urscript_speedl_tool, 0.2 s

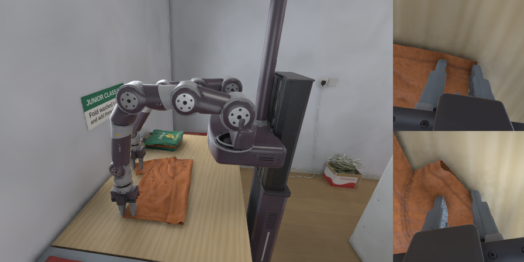R -322 629 903, 1 100 0, -100 1 6, 34. L -270 629 583, 1 100 0, -100 1 7, 33. Base. Camera 647, 1 40 91, 100 -2 0

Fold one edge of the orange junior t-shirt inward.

speedl(in_tool([-0.002, -0.002, 0.011, 0.00, 0.00, 0.00]), a=5) # right
rq_move(162) # right
speedl(in_tool([0.001, 0.004, 0.010, 0.00, 0.00, 0.00]), a=5) # left
rq_move(165) # left
set_base([0.000, 0.000, 0.00])
